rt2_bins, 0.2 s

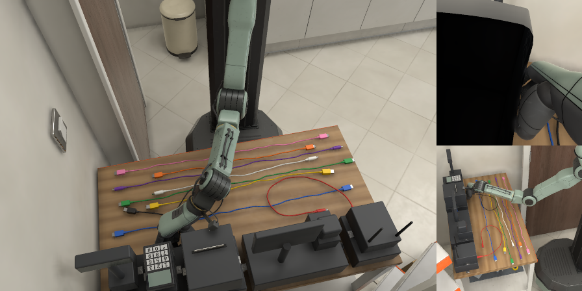R 806 -288 19, 42 -3 -91, -2 -100 2, 1, tips 18 42 128, 25 72 132, 8 54 76, -14 52 67. Base. Camera 1149 -177 1108, -55 4 -84, 9 100 -2

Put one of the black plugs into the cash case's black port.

0 128 128 128 128 128 128 255 128 128 128 128 128 128 128 128 128 128 128 128 128 128 128
